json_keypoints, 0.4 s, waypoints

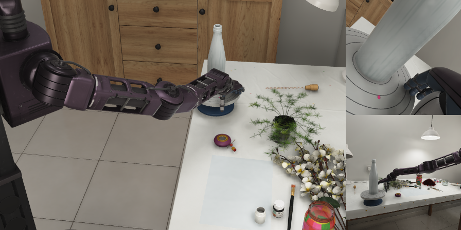R 702 -99 822, 17 8 -98, 90 40 18, 81, tips 13 -11 103, 18 90 104, 3 89 105, -10 90 102, -23 88 85. Camera -287 -1166 1809, 47 66 -59, 81 -59 -2
{"arm": {"points": [682.3, -109.0, 939.8, 657.1, -119.8, 812.6, 747.3, -79.1, 831.1], "thumb": [12.6, -10.6, 103.1], "index": [17.8, 89.6, 103.8], "middle": [3.3, 89.1, 105.3], "ring": [-10.4, 90.0, 102.2], "little": [-23.5, 88.3, 85.3]}}

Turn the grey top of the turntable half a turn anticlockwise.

{"arm": {"points": [682.8, -109.1, 941.3, 656.0, -120.8, 814.5, 746.5, -80.2, 831.6], "thumb": [12.6, -10.8, 103.6], "index": [18.0, 89.7, 103.7], "middle": [2.3, 85.3, 106.6], "ring": [-10.3, 90.5, 102.3], "little": [-23.4, 88.3, 85.2]}}
